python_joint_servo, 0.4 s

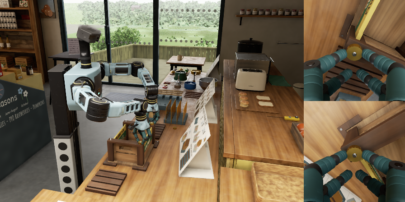R joints 92 66 -106 125 -99 73 105, 396 -221 950, 6 6 -100, -71 70 0, 21, tips 18 -18 131, 19 19 131, -19 9 129, -19 -11 129. L joints 90 19 -102 93 -92 83 -95, 443 37 950, -1 9 -100, -98 -18 0, 21, tips 19 18 131, 19 -19 131, -19 -11 129, -19 11 129. Torso joints 756. Base. Camera 449 -1539 1676, 0 94 -35, 100 0 0
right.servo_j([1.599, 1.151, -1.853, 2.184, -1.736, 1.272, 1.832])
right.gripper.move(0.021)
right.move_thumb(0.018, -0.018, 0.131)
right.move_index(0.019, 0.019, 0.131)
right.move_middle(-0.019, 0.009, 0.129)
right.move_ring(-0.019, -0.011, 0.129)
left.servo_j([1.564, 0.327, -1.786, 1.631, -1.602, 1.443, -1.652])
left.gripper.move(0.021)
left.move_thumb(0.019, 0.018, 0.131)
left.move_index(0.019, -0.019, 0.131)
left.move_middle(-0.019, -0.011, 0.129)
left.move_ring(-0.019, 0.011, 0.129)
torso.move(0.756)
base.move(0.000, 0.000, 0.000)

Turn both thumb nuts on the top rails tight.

right.servo_j([1.607, 1.149, -1.858, 2.185, -1.736, 1.274, 1.891])
right.gripper.move(0.008)
right.move_middle(-0.019, 0.010, 0.129)
right.move_ring(-0.019, -0.011, 0.128)
left.servo_j([1.567, 0.327, -1.785, 1.636, -1.601, 1.445, -1.651])
left.gripper.move(0.007)
left.move_index(0.019, -0.018, 0.131)
left.move_middle(-0.019, -0.011, 0.128)
left.move_ring(-0.019, 0.011, 0.128)
